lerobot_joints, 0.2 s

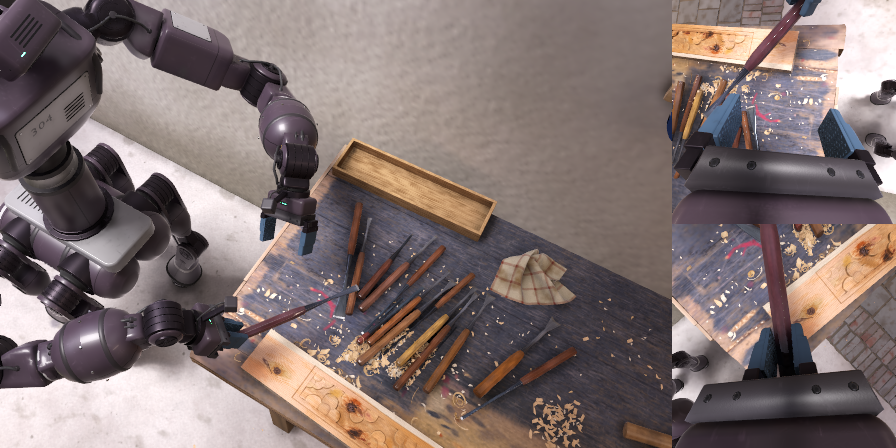R joints 53 45 -33 99 -125 60 -12, 725 -143 130, 50 47 -73, 80 -57 18, 20. L joints 63 39 -30 94 -105 70 -51, 717 64 201, 23 -66 -71, -95 1 -31, 94. Torso joints 177. Camera 1113 -437 1321, -25 45 -86, 86 51 2
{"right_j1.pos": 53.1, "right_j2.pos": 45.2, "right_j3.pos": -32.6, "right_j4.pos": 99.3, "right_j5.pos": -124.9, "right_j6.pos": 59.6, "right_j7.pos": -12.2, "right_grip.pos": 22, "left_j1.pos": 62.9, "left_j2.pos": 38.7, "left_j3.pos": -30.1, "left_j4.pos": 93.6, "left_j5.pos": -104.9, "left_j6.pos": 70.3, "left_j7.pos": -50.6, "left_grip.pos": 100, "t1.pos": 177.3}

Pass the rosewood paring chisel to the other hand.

{"right_j1.pos": 55.9, "right_j2.pos": 45.4, "right_j3.pos": -34.3, "right_j4.pos": 97.2, "right_j5.pos": -118.3, "right_j6.pos": 58.8, "right_j7.pos": -23.0, "right_grip.pos": 0, "left_j1.pos": 62.8, "left_j2.pos": 38.7, "left_j3.pos": -30.1, "left_j4.pos": 93.6, "left_j5.pos": -104.9, "left_j6.pos": 70.3, "left_j7.pos": -50.6, "left_grip.pos": 100, "t1.pos": 177.3}
